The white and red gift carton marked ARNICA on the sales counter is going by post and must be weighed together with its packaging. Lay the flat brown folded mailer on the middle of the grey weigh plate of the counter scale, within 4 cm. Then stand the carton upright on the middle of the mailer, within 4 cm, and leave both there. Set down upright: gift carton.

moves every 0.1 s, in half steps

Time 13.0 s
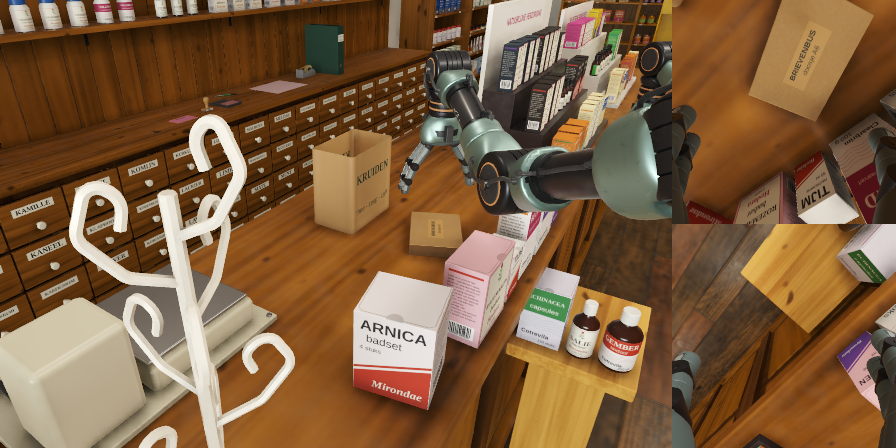C529 R675605511500600500402500482126t500425646i512574647m488574647e689573436 L558605490500600500598500518126t500575645i512426647m488426647e572573415

R501498496 L501498496
Lt500502499i500498499m500498499
R500498497 Lt500510494i500490495m500490495
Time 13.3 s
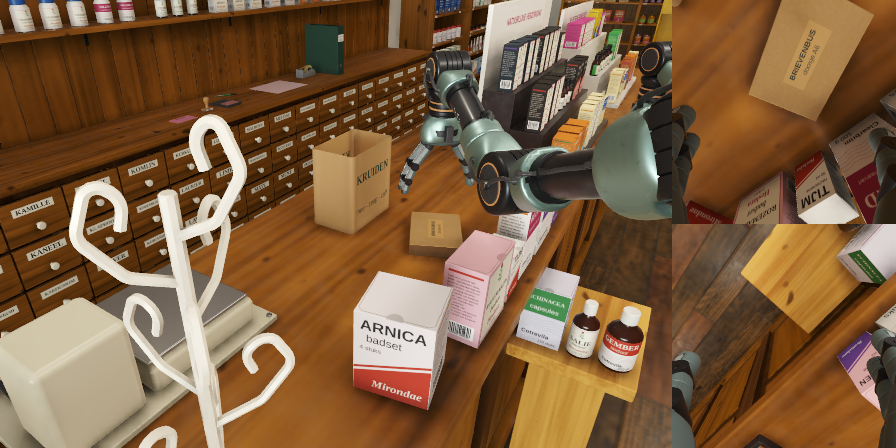C529 R675605510500600500402500482126t500425646i512574647m488574647e689573436 L558605490500600500598500518126t500576645i512425646m488425646e572573415

Lt500519488i500480489m500480489
L500498497t500522483i500476484m500476484
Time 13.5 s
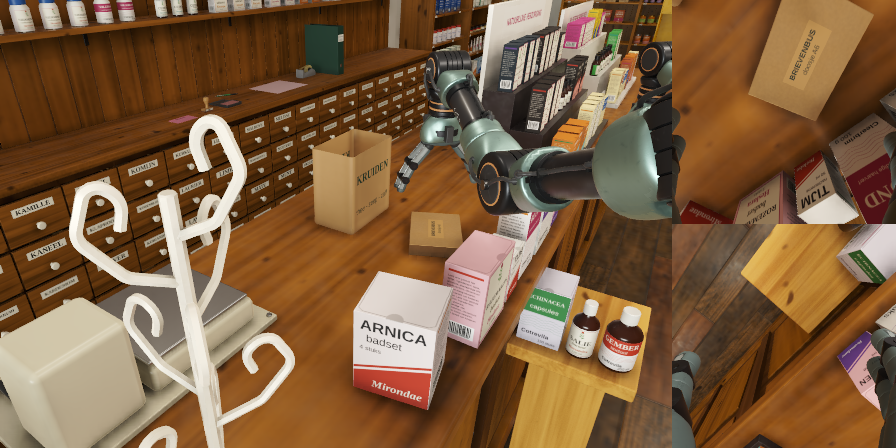C529 R675605511500600500402500482126t500425646i512574647m488574647e689573436 L558605490500600500598500518126t500589637i512412640m488412640e572573415

Lt500517485i500481486m500481486
Lt500510491
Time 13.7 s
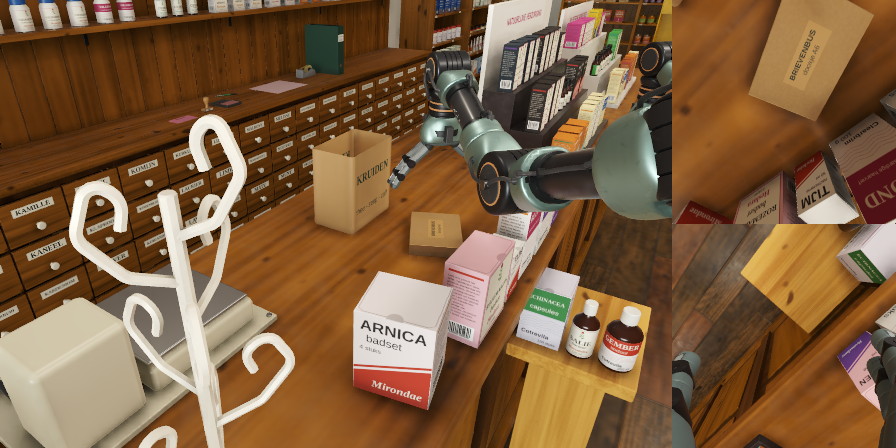C529 R675605511500600500402500482126t500425646i512574647m488574647e689573436 L558605490500600500598500517126t500599628i512401631m488401631e572573415

hold
Li500498499m500498499
hold
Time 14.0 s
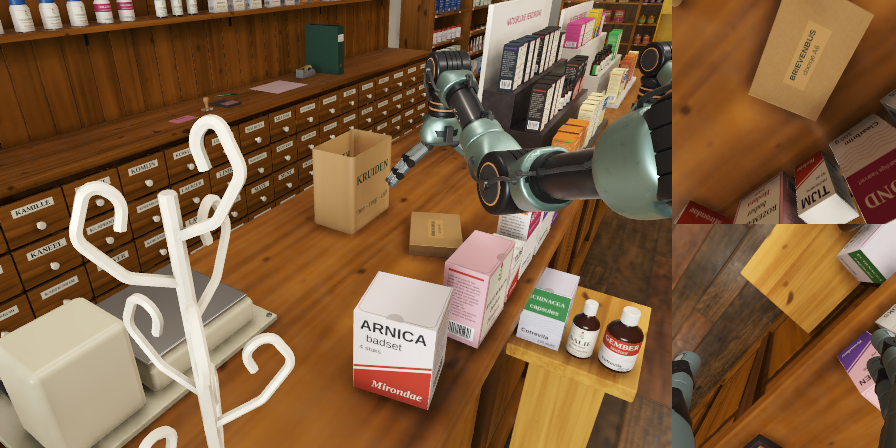C529 R675605511500600500402500482126t500425646i512574647m488574647e689573436 L558605490500600500598500518126t500602626i512398629m488398629e572573415

R500492497 L500492497
R500478497e500476503 L500478497e500476503
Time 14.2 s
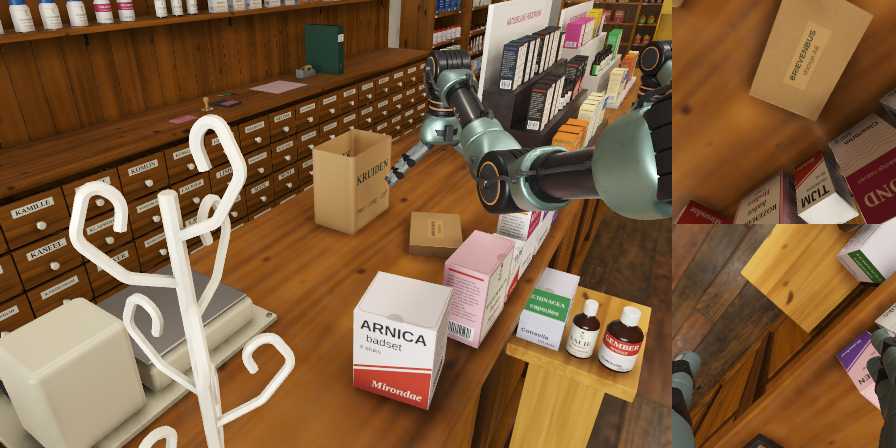C529 R675604511500600500402500482126t500425646i512574647m488574647e689573436 L558604490500600500598500518126t500602626i512397628m488397628e572573416

R501462496e500460503 L501462496e500460503
R501452496e500450503 L501450496e500450503
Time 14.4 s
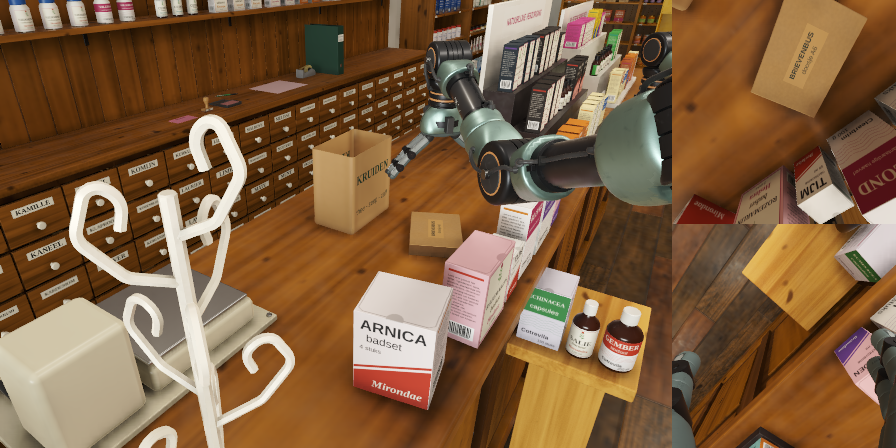C529 R675599511500600500402500482126t500425646i512574647m488574647e689569437 L558599490500600500598500518126t500602626i512397629m488397629e572569416

R501454493e500452503 L503454494e500452503
R501460496e500454503 L501460496e500454503
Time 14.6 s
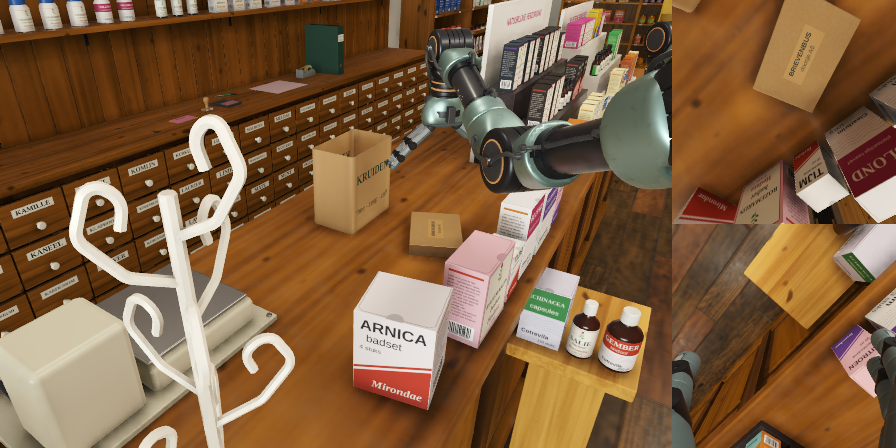C529 R675594510500600500402500482126t500425646i512574647m488574647e689564437 L558594490500600500598500518126t500602626i512397629m488397629e572565416

R500474497e499464501 L500476497e499464501
hold
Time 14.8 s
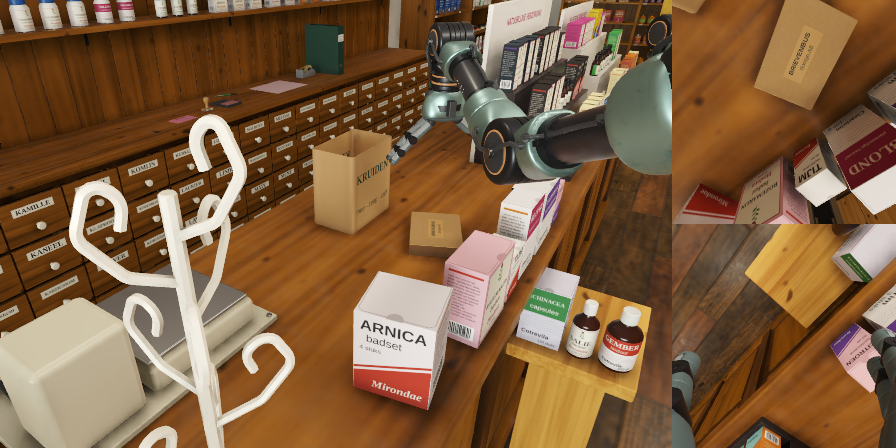C529 R675592510500600500402500482126t500425646i512574647m488574647e689561436 L558592490500600500598500518126t500602626i512397629m488397629e572561415

hold
hold
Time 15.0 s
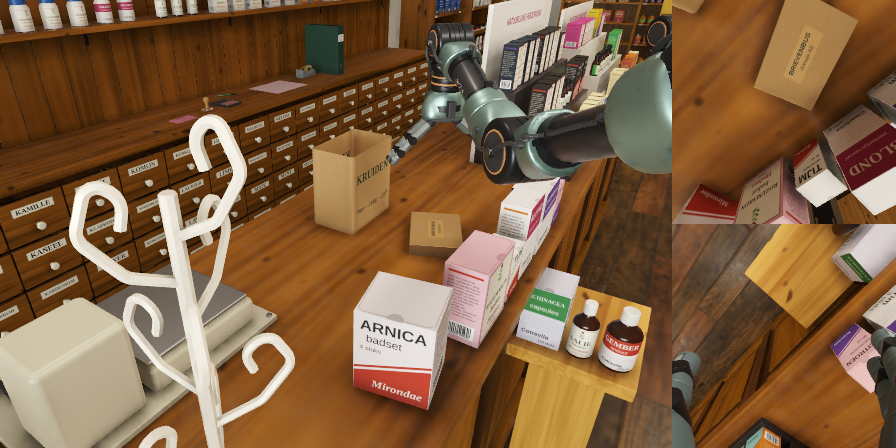C529 R675592511500600500402500482126t500425646i512574647m488574647e689561436 L558593490500600500598500518126t500602626i512397629m488397629e572561415

hold
hold
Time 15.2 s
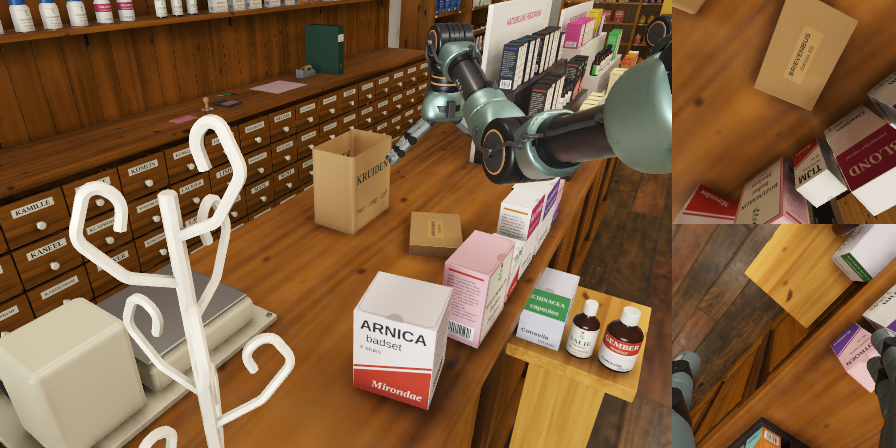C529 R675592511500600500402500482126t500425646i512574647m488574647e689561436 L558593490500600500598500518126t500602626i512397629m488397629e572561415

L503504497503502500500t500492506i500509505m500509505
R501498496 L503516500507506499500t500488510i500514508m500514508
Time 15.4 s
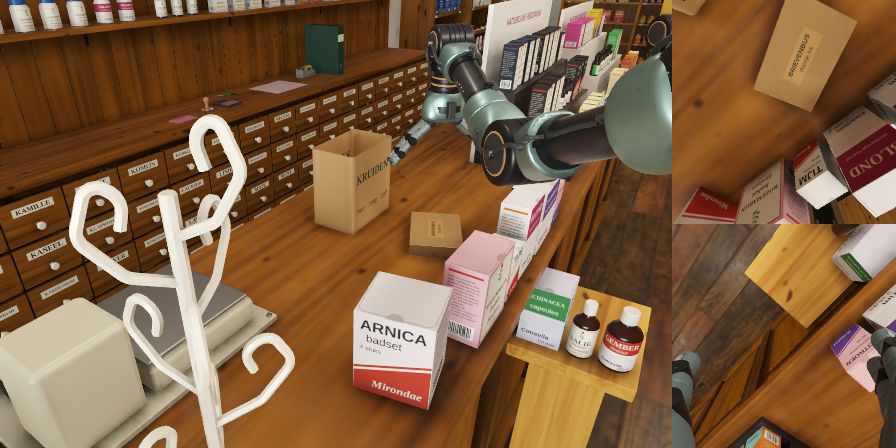C529 R675592510500600500402500482126t500425646i512574647m488574647e689561436 L559594490500600501599500516126t500598629i512403632m488403632e572561415

L503532503513512499500t500488510
L504546504517518500500t500490508i500510506m500510506
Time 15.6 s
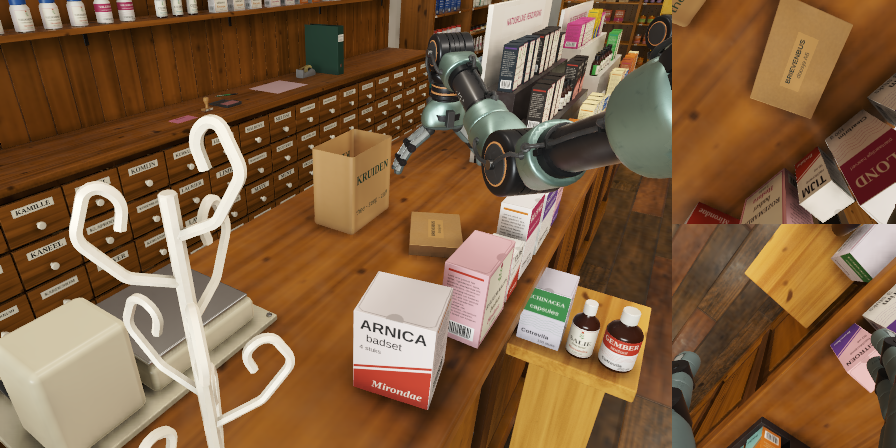C529 R675592511500600500402500482126t500425646i512574647m488574647e689561436 L559598491501600506599498511126t500591635i512410636m488410636e572565413

L507558504520520500500t500494504i500505503m500505503
L507562504523522500500t500498502i500501502m500501502
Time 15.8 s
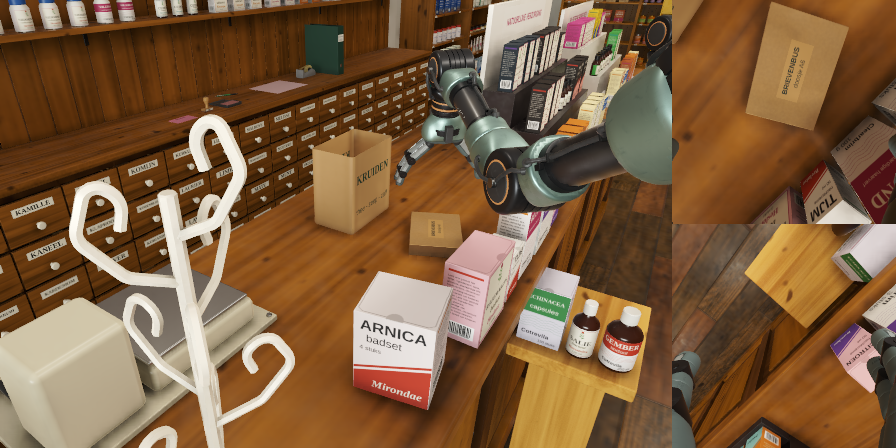C529 R675592511500600500402500482126t500425646i512574647m488574647e689561436 L560605492502599514600498502126t500587638i512414638m488414638e572570410

L506560503523522500500t500495502i500502501m500502501
L507558501523522500500t500482508i500513506m500513506
